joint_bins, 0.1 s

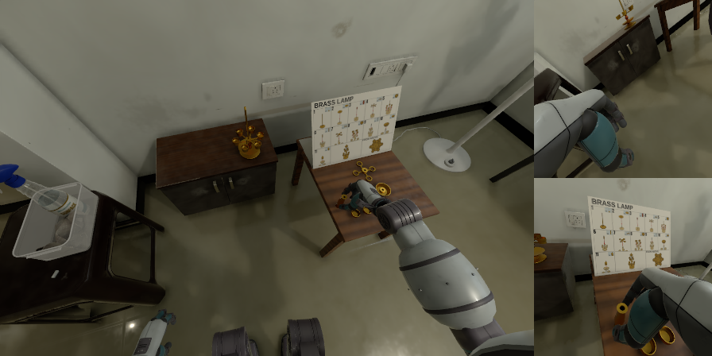R joints 13 31 3 117 20 -50 50, 560 -359 482, 18 34 -92, 89 -46 0, 23, tips 22 28 153, 22 88 155, 9 54 93. L joints -22 14 9 116 21 -23 -4, 201 339 336, -1 0 -100, -100 0 1, 45, tips 21 -25 153, 30 -91 154, 6 -91 154. Torso joints 280. Base. Head -7 58. Camera 246 -8 1214, 52 -6 -85, -12 -99 0

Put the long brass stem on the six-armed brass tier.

128 128 128 128 128 128 128 44 128 130 128 128 125 128 128 128 128 128 128 128 128 128 128 128 98 128 128 128 128 128 128 128 128 128 128 128 128 128 128 128
